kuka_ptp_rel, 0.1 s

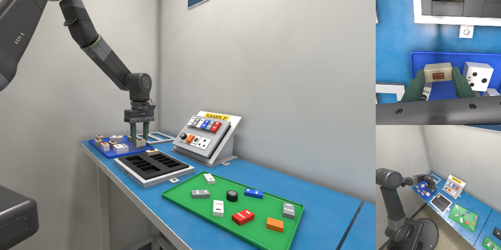R joints 5 42 86 0 52 104, 557 -106 50, 0 0 -100, -95 32 0, 43. Torso joints 453. Camera -59 -587 248, 90 40 -17, 41 -91 4

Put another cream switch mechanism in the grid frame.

PTP_REL {A1 1.27, A2 -1.25, A3 0.11, A4 -0.01, A5 1.17, A6 -0.76}
GRIP(33.1)
